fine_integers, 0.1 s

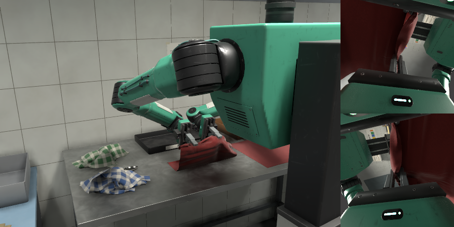R 401 -83 131, -97 7 -22, 22 0 -98, 15. L 412 32 122, -97 9 -24, -24 1 97, 5. Base. Camera -508 642 567, 85 -46 -27, -48 -87 -3
40105,-8307,13058,-13962,-13196,10344,1481,41164,3223,12231,13486,-14535,-11482,468,0,0,0

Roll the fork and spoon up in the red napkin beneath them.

40129,-8402,12964,-13716,-12679,10709,998,41152,3289,12459,12891,-14094,-11875,431,-1,0,0
